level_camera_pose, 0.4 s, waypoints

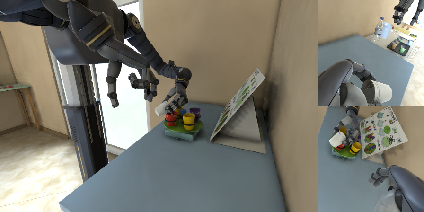R -68 92 355, 0 100 0, 85 0 53, 70, tips 15 4 124, 24 89 125, 6 89 125, -10 40 66, -21 39 60. L 20 201 613, -70 64 -30, -40 0 92, 40, tips 15 -19 124, 24 -74 125, 6 -74 125, -10 -43 56, -22 -42 51. Base. Camera 336, -1 30 95, 100 4 0
R483523339500600500585500553070t500500500i500500500m500500500r500500500l500500500 L505550403430564470460500592040t500500500i500500500m500500500r500500500l500500500 B500500500

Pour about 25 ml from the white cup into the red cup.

L503550403447581477460500592024t500488498i499505499m500507498
